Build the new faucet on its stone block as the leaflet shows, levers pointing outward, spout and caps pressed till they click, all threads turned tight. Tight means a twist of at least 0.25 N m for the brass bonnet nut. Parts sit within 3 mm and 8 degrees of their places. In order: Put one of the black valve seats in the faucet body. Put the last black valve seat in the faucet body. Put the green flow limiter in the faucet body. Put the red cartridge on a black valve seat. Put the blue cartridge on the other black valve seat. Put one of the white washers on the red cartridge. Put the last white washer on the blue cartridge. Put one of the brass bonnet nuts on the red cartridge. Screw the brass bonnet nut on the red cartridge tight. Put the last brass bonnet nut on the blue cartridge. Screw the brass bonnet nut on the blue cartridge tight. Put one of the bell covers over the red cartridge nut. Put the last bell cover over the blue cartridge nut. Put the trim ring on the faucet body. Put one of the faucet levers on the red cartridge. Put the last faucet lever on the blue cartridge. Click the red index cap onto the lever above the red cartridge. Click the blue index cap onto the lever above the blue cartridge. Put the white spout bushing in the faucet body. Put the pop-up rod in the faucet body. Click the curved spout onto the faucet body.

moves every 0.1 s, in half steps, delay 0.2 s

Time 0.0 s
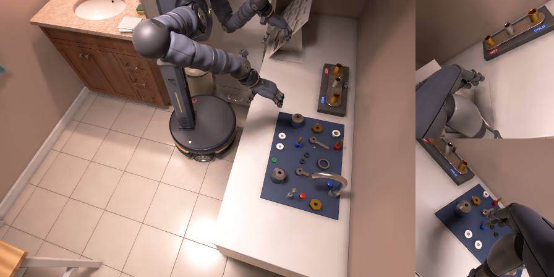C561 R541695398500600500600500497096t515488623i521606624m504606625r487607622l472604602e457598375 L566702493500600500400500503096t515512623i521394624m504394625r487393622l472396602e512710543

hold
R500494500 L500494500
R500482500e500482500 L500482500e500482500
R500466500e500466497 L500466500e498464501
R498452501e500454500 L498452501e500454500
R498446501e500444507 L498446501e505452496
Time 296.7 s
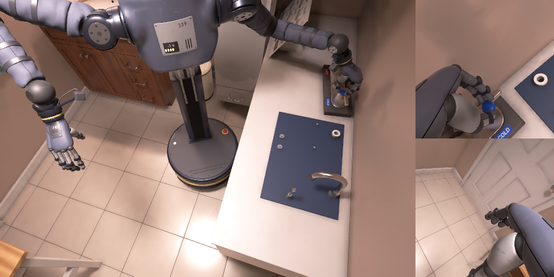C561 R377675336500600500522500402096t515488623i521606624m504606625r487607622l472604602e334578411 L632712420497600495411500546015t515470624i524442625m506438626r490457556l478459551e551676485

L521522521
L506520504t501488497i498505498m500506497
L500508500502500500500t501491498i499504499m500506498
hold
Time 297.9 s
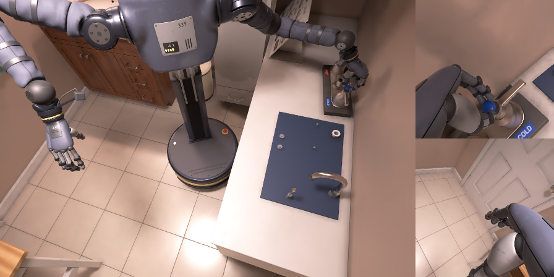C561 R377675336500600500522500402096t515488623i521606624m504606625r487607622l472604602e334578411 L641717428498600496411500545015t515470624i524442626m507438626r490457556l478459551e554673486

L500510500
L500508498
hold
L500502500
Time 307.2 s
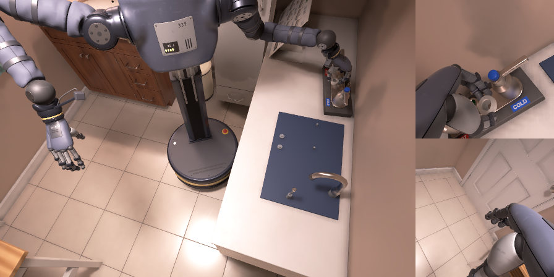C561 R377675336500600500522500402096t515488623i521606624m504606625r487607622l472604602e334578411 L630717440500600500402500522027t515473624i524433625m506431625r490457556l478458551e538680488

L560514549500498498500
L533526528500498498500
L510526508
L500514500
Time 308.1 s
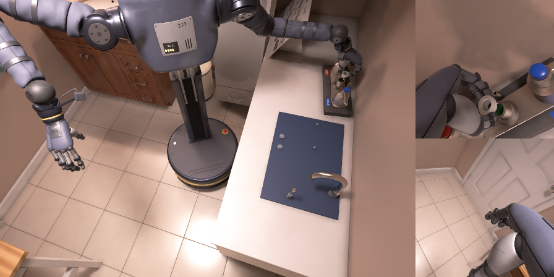C561 R377675336500600500522500402096t515488623i521606624m504606625r487607622l472604602e334578411 L646722453500600500402500520027t515473624i524433625m506431625r490457556l478458551e548676488

L498526502
L498520500
L500516500
L502510500
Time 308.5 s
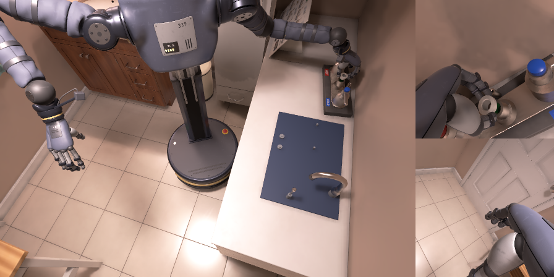C561 R377675336500600500522500402096t515488623i521606624m504606625r487607622l472604602e334578411 L645726453500600500402500520027t515473624i524433625m506431625r490457556l478458551e547677487

L500510500
L500508500
L500506500
hold
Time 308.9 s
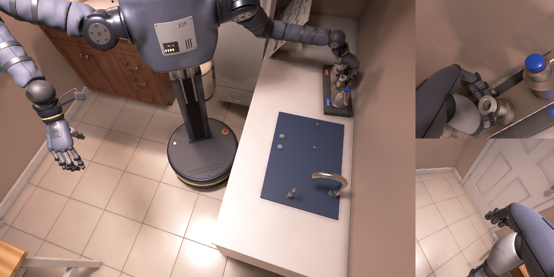C561 R377675336500600500522500402096t515488623i521606624m504606625r487607622l472604602e334578411 L645729453500600500402500520027t515473624i524433625m506431625r490457556l478458551e547678486

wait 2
Lt501493499i499504499m500504499
Lt500499500i500499500m500500501
Lt500501500i500498500m500498500
Lt500502500i500497500m500497500
Lt500504500i500497500m500496500
Lt500506500i500495500m500496500r500501502l500501501
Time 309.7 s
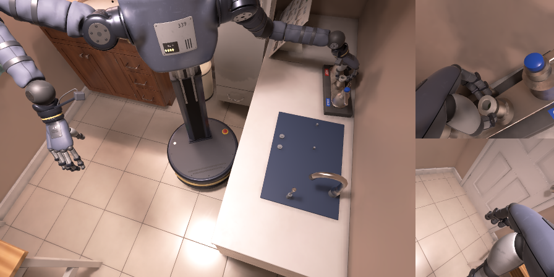C561 R377675336500600500522500402096t515488623i521606624m504606625r487607622l472604602e334578411 L646729453500600500402500520029t515475624i524431625m506429626r490457556l478458551e547678486

Lm500498500r500504504l501503503
Li500498500r500501505l500501504
Lr500501503l500501503
Lr500499505l501501505
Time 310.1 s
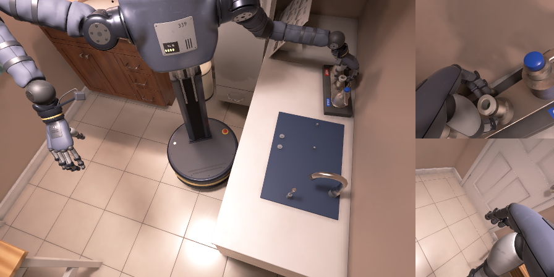C561 R377675336500600500522500402096t515488623i521606624m504606625r487607622l472604602e334578411 L645730453500600500402500520039t515480624i524426625m506425625r490458558l478459552e547678486

L500494500m501500500
L500484500l501500504
L500478502r500500502
L498478504e501488512
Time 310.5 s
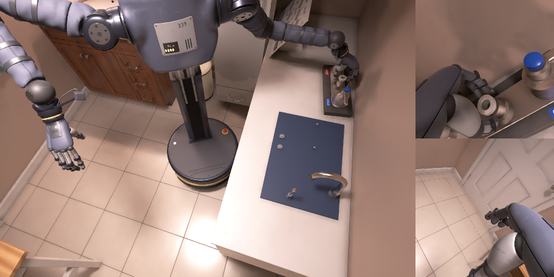C561 R377675336500600500522500402096t515488623i521606624m504606625r487607622l472604602e334578411 L645729453500600500402500520040t515481624i524426625m506425625r490459563l479461558e547678486

L498484504r500501501
Lr500501501
hold
Lt500496500i500504500m500504500
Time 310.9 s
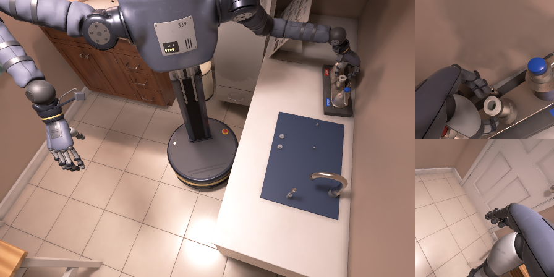C561 R377675336500600500522500402096t515488623i521606624m504606625r487607622l472604602e334578411 L645725454500600500402500520040t515481624i524426625m507425625r490459565l479461560e547676488

Lt500488500i500512500m500512500
Lt500488500i500512500m500512500
Lt500489500i500512500m500513500
Lt500496500i500506500m500506500
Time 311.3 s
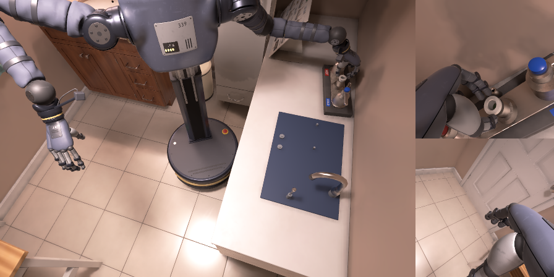C561 R377675336500600500522500402096t515488623i521606624m504606625r487607622l472604602e334578411 L645725454500600500402500520026t515474625i524433626m507433626r490460566l479461560e547676488

Lt500496500i500504500m500504500
Lt500498499i499502499m500502499
Lt501488496i499507498m499507497r500500498l500500498
Lt500497499i500502499m500502499r499500500l500501500
